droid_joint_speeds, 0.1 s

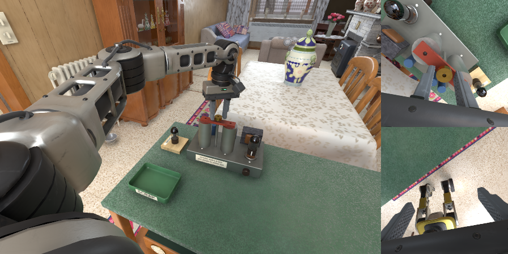R joints 154 32 -120 90 -39 101 -131, 370 -162 1257, 0 0 -100, 0 -100 0, 110. L joints 95 47 -97 62 -85 90 70, 549 378 973, 0 0 -100, -83 55 0, 34. Torso joints 411. Base. Head 45 35. Camera 102 63 1301, 57 58 -57, 71 -70 0

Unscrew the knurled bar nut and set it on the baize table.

[-0.01, -0.01, 0.00, -0.01, 0.00, 0.00, 0.00, 0.00, -0.07, 0.02, 0.11, -0.01, -0.05, 0.01, -2.28, 0.70, 0.001, 0.000, 0.000, 0.00, 0.00, 0.00]
